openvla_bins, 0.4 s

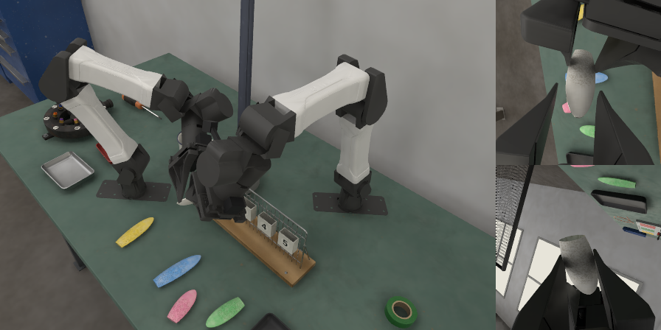R -131 72 822, 10 90 -43, 81 17 55, 33. L -100 61 778, -54 57 62, 80 13 59, 45. Camera 1633, 1 -73 -68

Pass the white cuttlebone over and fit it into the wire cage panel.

128 128 128 128 128 128 110 128 127 128 128 127 128 133
